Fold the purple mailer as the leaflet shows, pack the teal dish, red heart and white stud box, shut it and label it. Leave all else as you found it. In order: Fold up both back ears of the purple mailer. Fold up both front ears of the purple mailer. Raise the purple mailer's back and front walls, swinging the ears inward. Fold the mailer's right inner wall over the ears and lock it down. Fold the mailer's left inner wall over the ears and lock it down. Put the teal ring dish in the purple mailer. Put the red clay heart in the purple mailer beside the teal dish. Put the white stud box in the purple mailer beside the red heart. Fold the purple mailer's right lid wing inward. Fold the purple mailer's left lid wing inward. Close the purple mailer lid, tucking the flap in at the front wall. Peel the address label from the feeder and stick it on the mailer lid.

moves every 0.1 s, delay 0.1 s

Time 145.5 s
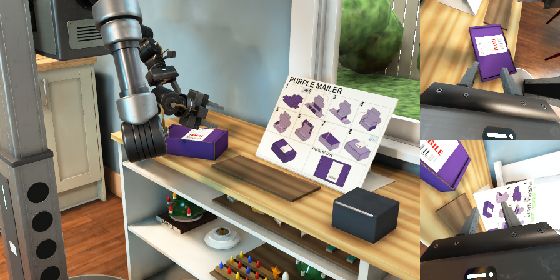C520 R505622626572541555533409525050e459603527 L467623683546574451427500431050e385545745

hold
hold
hold
hold
hold
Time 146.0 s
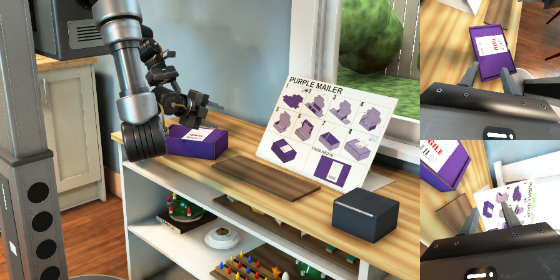C520 R505621626572541555533409525050e459603527 L466623683546574451427500431050e385545745

hold
hold
hold
hold
hold
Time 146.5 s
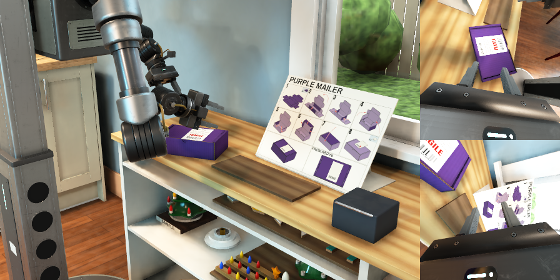C520 R505621626572541555533409525050e459603527 L466623683546574451427500431050e385545745

done
